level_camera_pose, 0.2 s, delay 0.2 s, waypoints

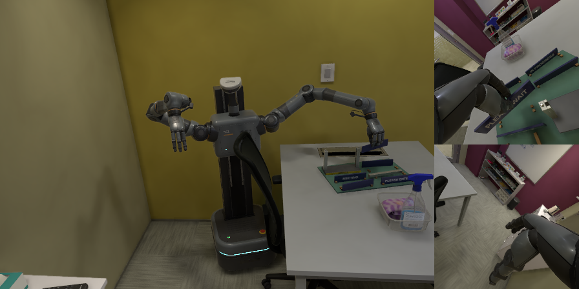R -227 611 1488, 0 100 0, 13 0 -99, 96, tips 17 -13 122, 29 106 123, 6 107 125, -18 107 121. L 784 798 1705, 1 100 1, -17 -1 98, 0, tips 17 -39 123, 24 -56 125, 6 -54 124, -13 -51 121. Base. Camera 1722, -4 39 92, 100 9 0
R443653622500600500513500401096t500500500i500500500m500500500r500500500 L696699676501600501483499598000t500500500i500500500m500500500r500500500 B500500500

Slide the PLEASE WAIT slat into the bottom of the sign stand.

L679692679502600502461498592000t505463479i498522489m500511494r501506497
